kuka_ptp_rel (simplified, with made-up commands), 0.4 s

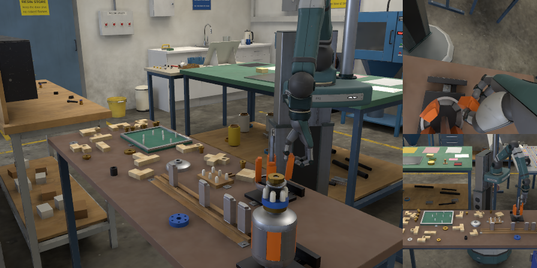R joints 27 36 114 30 -111, 437 -231 143, -6 -60 -80, 9 79 -60, 12, tips 18 52 119, 24 79 99, 4 80 104. Torso joints 732. Base. Camera 1526 -570 569, -95 7 -29, 8 100 -2

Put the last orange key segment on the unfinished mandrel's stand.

PTP_REL {A1 1.26, A2 0.77, A3 -0.74, A4 -0.02, A5 0.82}
GRIP(0.0)
